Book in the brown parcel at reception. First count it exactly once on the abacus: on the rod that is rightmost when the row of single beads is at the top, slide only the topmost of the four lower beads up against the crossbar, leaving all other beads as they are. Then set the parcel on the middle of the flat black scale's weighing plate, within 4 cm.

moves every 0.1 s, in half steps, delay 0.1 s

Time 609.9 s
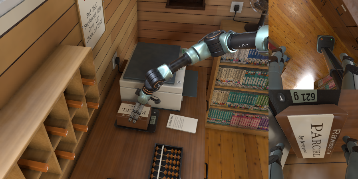C540 R498729484462592511477502403126t500420642i512579644m488579644e589642502 L649642286500600500447500585126t500575645i512426647m488426647e727568280

R494428466502502494500
R478434458501500498500
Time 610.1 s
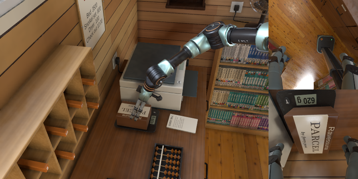C540 R498723482463592512477503403126t500419642i512580643m488579644e586636503 L649642286500600500447500585126t500575645i512426647m488426647e727568280

R468452460496498505500
R472474471495498506500
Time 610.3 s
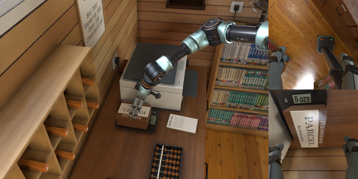C540 R494716476462592511477502403126t500419642i512580643m488579644e584637501 L649642285500600500447500585126t500575645i512426647m488426647e727568280

R486490488
R500496500499500502500
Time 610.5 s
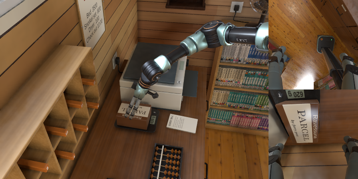C540 R492715474461592510478501403126t500419642i512580643m488579644e584639500 L649642285500600500447500585126t500575645i512426647m488426647e727568280

R503498503
hold
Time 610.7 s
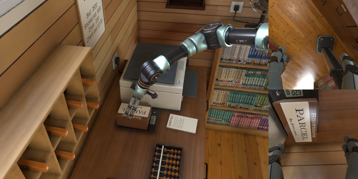C540 R492715474461592509477500403126t500419642i512580643m488579644e584638501 L649642286500600500447500585126t500575645i512426647m488426647e727568280

hold
hold
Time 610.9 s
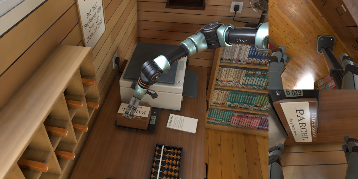C540 R492715474461592509477500403126t500419642i512580643m488579644e584639500 L649642286500600500447500585126t500575645i512426647m488426647e727568280

R503498500
hold
